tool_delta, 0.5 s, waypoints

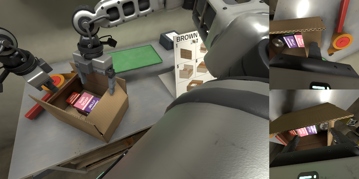R -134 341 277, -7 98 -19, 92 -1 -40, 109. L -295 355 269, 8 99 11, -75 -1 66, 0. Base. Head -43 53. Camera 1338, 0 80 60, 100 0 0

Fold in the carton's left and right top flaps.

R507465537501500500499 L496471548501499500501 B500500500 E500500
